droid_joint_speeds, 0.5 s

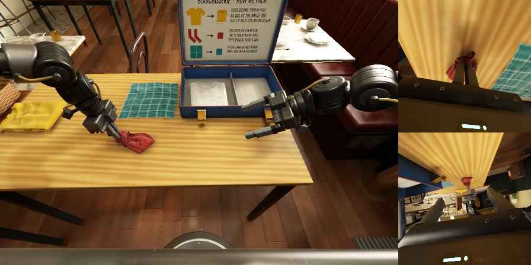R joints 96 58 -107 119 -24 20 73, 476 -148 167, 6 85 -53, -100 7 0, 100. L joints 108 44 -124 105 -59 13 56, 508 307 57, -2 -16 -99, 100 -8 -1, 5. Torso joints 649. Base. Head 0 52. Camera 125 0 558, 61 0 -79, 0 -100 0

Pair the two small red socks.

[0.00, 0.00, 0.00, 0.00, 0.00, 0.00, 0.00, 0.09, 0.04, -0.49, -0.04, 0.07, -0.35, -0.21, 0.38, 1.00, 0.000, 0.000, 0.000, 0.000, 0.00, 0.00]
